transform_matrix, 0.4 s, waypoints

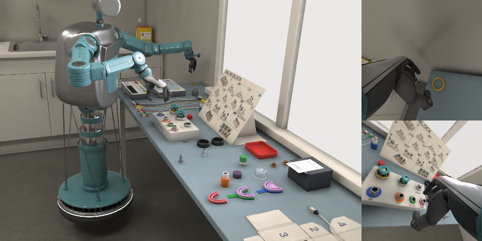R 450 -309 164, 0 0 -100, 100 0 0, 35, tips 15 12 111, 15 82 112, 6 44 74. L 539 623 94, -1 -1 -100, -21 -98 1, 35, tips 15 -13 111, 15 -81 112, 6 -44 74. Base. Camera 731 -1967 716, -9 93 -36, 99 11 3
right matrix: 0.000 1.000 -0.004 0.450 1.000 0.000 0.002 -0.309 0.002 -0.004 -1.000 0.164; gripper: 0.035; thumb: 0.015 0.012 0.111; index: 0.015 0.082 0.112; middle: 0.006 0.044 0.074
left matrix: 0.978 -0.206 -0.009 0.539 -0.206 -0.978 -0.011 0.623 -0.007 0.012 -1.000 0.094; gripper: 0.035; thumb: 0.015 -0.013 0.111; index: 0.015 -0.081 0.112; middle: 0.006 -0.044 0.074
base: 0.000 0.000 0.000

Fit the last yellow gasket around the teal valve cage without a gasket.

right matrix: -0.006 1.000 -0.002 0.451 1.000 0.006 0.005 -0.309 0.005 -0.002 -1.000 0.164; thumb: 0.015 0.013 0.111; middle: 0.006 0.044 0.073
left matrix: 0.977 -0.211 -0.004 0.551 -0.211 -0.977 -0.001 0.639 -0.004 0.001 -1.000 0.081; thumb: 0.015 -0.012 0.111; middle: 0.006 -0.044 0.075
